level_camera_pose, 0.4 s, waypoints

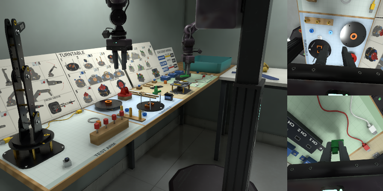R 303 316 1530, 0 100 1, 29 1 -96, 17. L -108 173 982, 1 100 0, -83 1 55, 34. Base. Camera 387, 0 30 95, 100 1 0
R576579632500600501529501404017 L473543495501600500417501555034 B500500500

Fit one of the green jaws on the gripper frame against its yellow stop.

R571569616500600501551500414000 L473543495500600500417500555034
